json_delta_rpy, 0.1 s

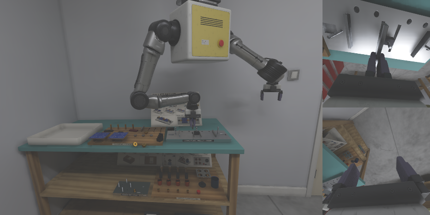R -119 -560 1038, 1 0 -100, -76 -65 -1, 94. L 17 41 921, 0 0 -100, -56 -83 0, 8. Base. Camera -714 638 1228, 87 -45 -20, -47 -88 -4

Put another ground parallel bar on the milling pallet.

{"left": {"position": {"x": -1.3, "y": -0.3, "z": -11.9}, "grip": 0.00}}
